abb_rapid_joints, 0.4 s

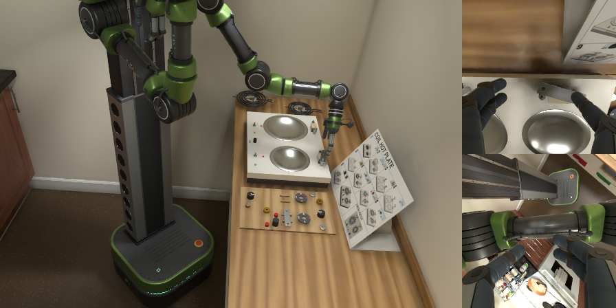R joints -1 61 119 -1 112 1, 303 -213 1598, -47 -1 -88, 88 0 -47, 40, tips 0 -29 145, 12 28 146, -12 28 146. L joints 39 28 63 36 -91 91, 549 528 996, -4 5 -100, 64 -77 -7, 94, tips 0 56 146, 12 -55 147, -12 -55 147. Torso joints 825. Base. Camera 1270 -823 2049, -55 57 -62, 68 73 6
T_ROB_R: MoveAbsJ [-1.2,61.4,118.6,-0.8,112.2,0.6], vmax, fine, tool0;
T_ROB_R: g_MoveTo 39.9;
T_ROB_R: Set_thumb [0.0,-29.1,145.4];
T_ROB_R: Set_index [11.5,27.9,146.3];
T_ROB_R: Set_middle [-11.5,27.9,146.3];
T_ROB_L: MoveAbsJ [39.1,28.2,63.1,36.3,-90.6,91.4], vmax, fine, tool0;
T_ROB_L: g_MoveTo 93.9;
T_ROB_L: Set_thumb [0.0,56.3,145.5];
T_ROB_L: Set_index [11.5,-54.8,146.9];
T_ROB_L: Set_middle [-11.5,-54.6,146.9];
Set_torso [824.9];
Set_base [0.0,0.0,0.0];

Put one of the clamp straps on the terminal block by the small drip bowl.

T_ROB_R: g_MoveTo 40.2;
T_ROB_R: Set_thumb [0.0,-28.7,145.5];
T_ROB_R: Set_index [11.5,28.2,146.4];
T_ROB_R: Set_middle [-11.5,28.2,146.4];
T_ROB_L: MoveAbsJ [36.4,28.2,61.5,39.8,-93.6,85.1], vmax, fine, tool0;
T_ROB_L: g_MoveTo 94.4;
T_ROB_L: Set_thumb [0.0,56.0,145.6];
T_ROB_L: Set_index [11.5,-55.2,146.9];
T_ROB_L: Set_middle [-11.5,-55.0,146.8];
Set_base [0.1,0.1,0.0];
